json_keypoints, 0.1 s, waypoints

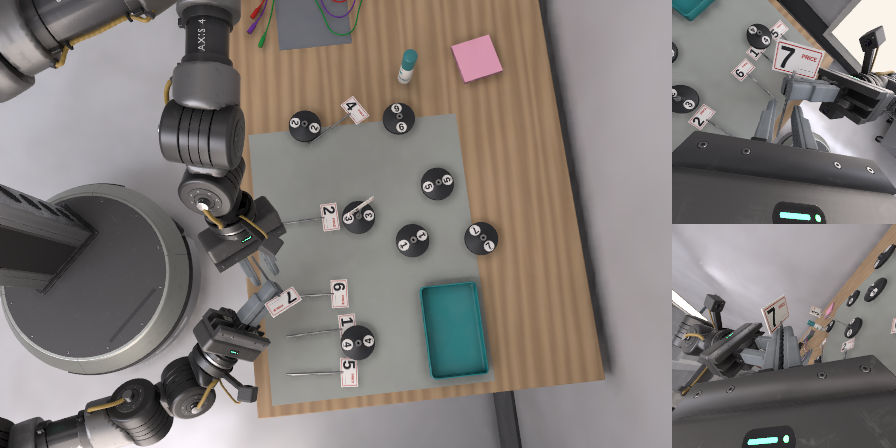R 524 324 153, 6 96 26, 57 18 -80, 3. L 494 339 145, 49 -26 -83, -31 -94 12, 22. Camera 623 359 1037, -10 12 -99, 78 63 0
{"right": {"points": [516.7, 208.9, 121.2, 517.1, 322.4, 161.8, 530.2, 326.6, 143.6]}, "left": {"points": [435.8, 369.9, 244.9, 487.7, 318.8, 147.3, 500.6, 358.4, 142.4]}}

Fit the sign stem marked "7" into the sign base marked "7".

{"right": {"points": [517.1, 208.4, 120.4, 518.3, 322.0, 160.3, 529.8, 325.7, 144.3]}, "left": {"points": [435.1, 369.4, 245.1, 487.4, 318.8, 147.4, 499.7, 358.5, 142.4]}}
